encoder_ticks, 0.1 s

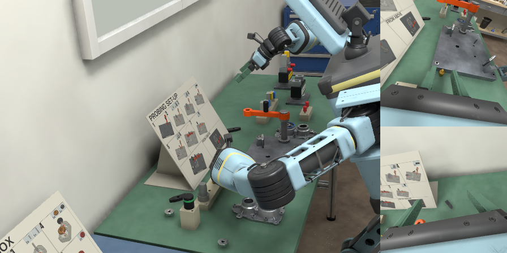R joints 123 67 -86 123 -117 68 54, 552 -288 251, 73 10 -68, 13 -99 0, 110. L joints 98 59 -95 111 -49 38 -71, 442 121 65, -1 -85 -53, -100 2 0, 36. Torso joints 430. Base. Camera 2 1559 902, 36 -84 -41, -93 -36 -8
3451,2811,1074,3453,717,2827,2663,110,3166,2715,970,3306,1490,2480,1245,36,430,0,0,2048

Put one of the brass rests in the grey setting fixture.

3451,2811,1074,3453,717,2827,2663,110,3161,2709,968,3305,1485,2473,1246,36,430,0,0,2048
